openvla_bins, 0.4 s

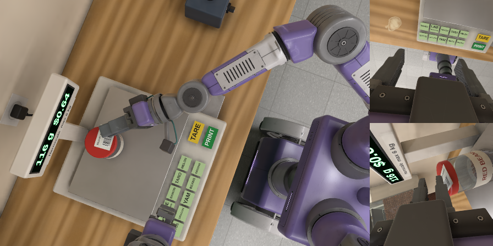R -179 17 752, -90 35 26, 27 1 96, 18. L -53 219 622, 0 11 99, 35 -93 10, 94. Camera 991, 0 -11 -99

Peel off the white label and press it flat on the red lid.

120 139 138 128 128 128 49 128 128 128 128 128 128 255
